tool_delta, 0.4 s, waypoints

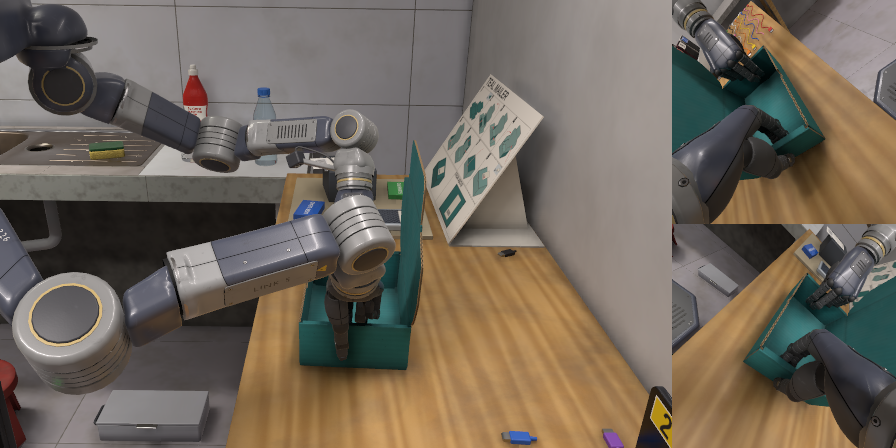R 14 501 723, 0 100 -7, 1 7 100, 4, tips 14 35 125, 22 54 124, 7 54 123, -11 43 54, -22 42 52. L 22 500 942, 2 100 8, 2 -8 100, 5, tips 14 -35 124, 22 -54 124, 6 -55 123, -10 -44 55, -22 -42 51. Base. Camera 1335, 1 40 92, 100 -1 0

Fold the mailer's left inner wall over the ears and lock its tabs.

R502506500500501500496t500520492i499491496m500496498r500500501l501500500 L501503501501501500495t503479492i500504499m500501499r501501502l500500500 B502592423
